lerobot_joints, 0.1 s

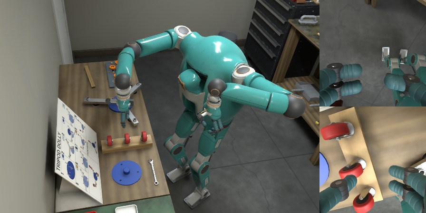R joints 98 26 -68 61 -90 94 3, 548 -13 140, 0 1 -100, -61 -79 -1, 43, tips 0 -30 145, 12 30 146, -12 30 147. L joints 87 98 -59 131 -67 92 -34, 309 303 213, 0 0 -100, 0 -100 0, 26, tips 0 23 129, 12 -21 131, -12 -21 131. Torso joints 482. Base. Camera 1102 923 1187, -48 -58 -66, -80 60 5
{"right_j1.pos": 98.1, "right_j2.pos": 26.1, "right_j3.pos": -68.4, "right_j4.pos": 60.9, "right_j5.pos": -90.1, "right_j6.pos": 94.4, "right_j7.pos": 2.7, "right_grip.pos": 34, "right_thumb_x.pos": 0.0, "right_thumb_y.pos": -30.4, "right_thumb_z.pos": 144.9, "right_index_x.pos": 11.5, "right_index_y.pos": 29.9, "right_index_z.pos": 146.2, "right_middle_x.pos": -11.5, "right_middle_y.pos": 29.9, "right_middle_z.pos": 146.5, "left_j1.pos": 87.3, "left_j2.pos": 98.3, "left_j3.pos": -59.2, "left_j4.pos": 131.5, "left_j5.pos": -67.5, "left_j6.pos": 92.2, "left_j7.pos": -34.2, "left_grip.pos": 21, "left_thumb_x.pos": 0.0, "left_thumb_y.pos": 22.5, "left_thumb_z.pos": 129.4, "left_index_x.pos": 11.5, "left_index_y.pos": -20.7, "left_index_z.pos": 130.6, "left_middle_x.pos": -11.5, "left_middle_y.pos": -20.7, "left_middle_z.pos": 130.6, "t1.pos": 481.6, "forward.pos": 0.0, "left.pos": 0.0, "turn_left.pos": 0.0}

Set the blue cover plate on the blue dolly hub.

{"right_j1.pos": 98.1, "right_j2.pos": 25.8, "right_j3.pos": -68.5, "right_j4.pos": 60.4, "right_j5.pos": -90.1, "right_j6.pos": 94.4, "right_j7.pos": 2.5, "right_grip.pos": 34, "right_thumb_x.pos": 0.0, "right_thumb_y.pos": -30.0, "right_thumb_z.pos": 144.8, "right_index_x.pos": 11.5, "right_index_y.pos": 30.0, "right_index_z.pos": 146.1, "right_middle_x.pos": -11.5, "right_middle_y.pos": 30.0, "right_middle_z.pos": 146.5, "left_j1.pos": 87.2, "left_j2.pos": 98.4, "left_j3.pos": -59.2, "left_j4.pos": 131.3, "left_j5.pos": -67.5, "left_j6.pos": 92.1, "left_j7.pos": -34.5, "left_grip.pos": 21, "left_thumb_x.pos": 0.0, "left_thumb_y.pos": 23.1, "left_thumb_z.pos": 129.0, "left_index_x.pos": 11.5, "left_index_y.pos": -20.5, "left_index_z.pos": 130.1, "left_middle_x.pos": -11.5, "left_middle_y.pos": -20.5, "left_middle_z.pos": 130.1, "t1.pos": 481.6, "forward.pos": 11.7, "left.pos": 28.5, "turn_left.pos": -0.5}
